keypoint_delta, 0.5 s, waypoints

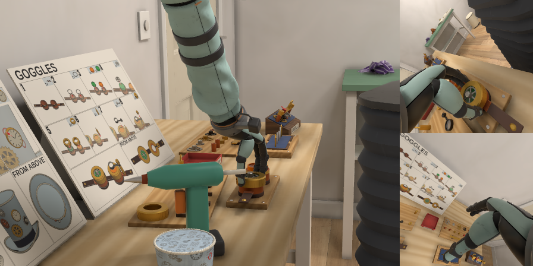R 127 -32 1239, 0 100 0, -81 0 58, 81, tips 13 -10 103, 18 89 104, 3 90 105. L 87 325 1061, 0 100 2, -57 1 -82, 49, tips 12 -8 104, 19 -69 106, 5 -69 105. Camera 374, -1 22 98, 100 3 0

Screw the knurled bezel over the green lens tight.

R501500501501499499501499499 L499500500497499521506501472t502487499i499506500m500506499
